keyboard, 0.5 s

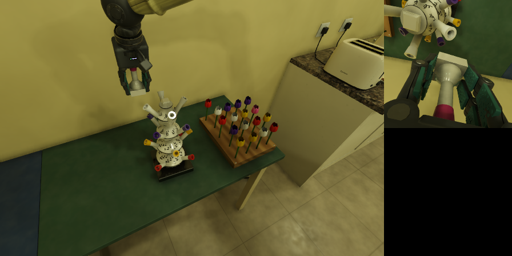R -164 330 499, -12 97 21, -92 -3 -38, 46. Base. Camera 706, 2 72 69, 100 -3 0

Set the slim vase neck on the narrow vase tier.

> d77 f8 s12 i1 l1 x10
